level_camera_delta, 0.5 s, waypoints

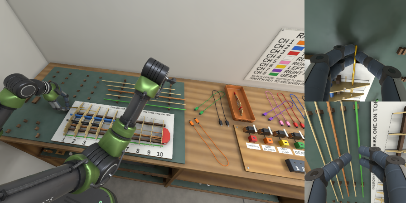R 34 506 453, 2 99 13, -14 13 -98, 11, tips 0 -15 145, 12 13 146, -12 14 147. L -440 613 434, 15 99 -2, 14 0 99, 0, tips 0 9 145, 12 -8 147, -12 -8 147. Base. Camera 650, 3 79 62, 100 -4 0

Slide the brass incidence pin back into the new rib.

R500500500500500500501t500500500i500500500m500500500 L515488500502503516499t500495498i500504498m500505498 B500500500
